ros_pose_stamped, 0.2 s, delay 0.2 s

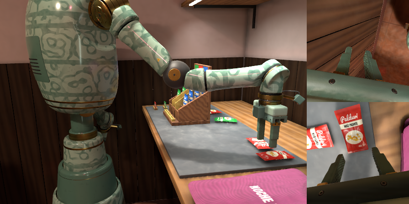R 327 -672 881, 0 0 -100, -54 -84 0, 57. L 205 230 646, 16 58 -80, -57 -61 -56, 26. Base. Camera -414 -1008 1179, 62 75 -22, 77 -64 -2
right_pose: {position: {x: 0.3271, y: -0.6716, z: 0.8815}, orientation: {x: -0.960, y: 0.279, z: -0.002, w: 0.001}}
right_gripper: {position: 0.0574}
left_pose: {position: {x: 0.2052, y: 0.2300, z: 0.6462}, orientation: {x: -0.896, y: 0.309, z: 0.020, w: 0.318}}
left_gripper: {position: 0.0262}
base: {forward: 0.0000, left: 0.0000, turn_left: 0.000}

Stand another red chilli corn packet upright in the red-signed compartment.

right_pose: {position: {x: 0.3283, y: -0.6716, z: 0.8704}, orientation: {x: -0.960, y: 0.278, z: -0.002, w: 0.000}}
right_gripper: {position: 0.0707}
left_pose: {position: {x: 0.2052, y: 0.2299, z: 0.6462}, orientation: {x: -0.896, y: 0.309, z: 0.020, w: 0.318}}
